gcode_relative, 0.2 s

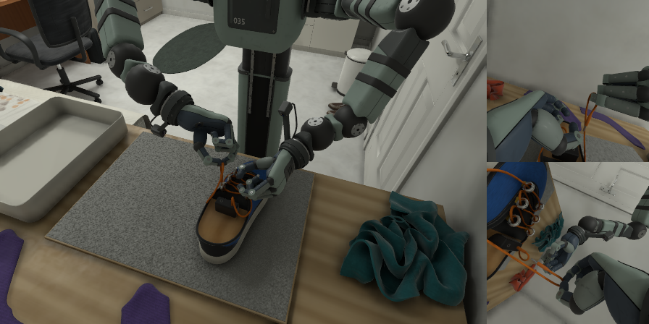R 621 98 231, 71 55 -44, -61 80 1, 0, tips 15 32 91, 16 43 92, 5 37 54, -8 35 48. L 609 119 178, 35 -89 -30, -93 -35 -5, 7, tips 15 -26 91, 15 -54 92, 5 -36 62, -8 -34 55. Base. Camera 939 224 582, -68 -19 -71, -30 95 3

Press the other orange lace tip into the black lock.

T2 G91 G1 X2.5 Y-14.7 Z-0.6 A-3.2 B0.8 C-0.5 S6.2
